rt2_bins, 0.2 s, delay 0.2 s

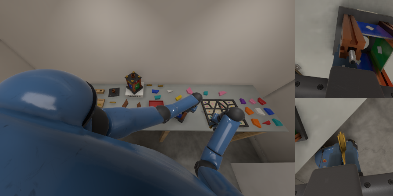R 528 -242 205, 12 -1 -99, -9 -100 0, 11. L 595 -62 101, 0 0 -100, 9 100 0, 2. Base. Camera 92 36 891, 48 28 -83, 51 -86 0

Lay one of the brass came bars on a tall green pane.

0 128 128 128 128 128 128 255 128 128 128 128 128 128 217 128 128 128
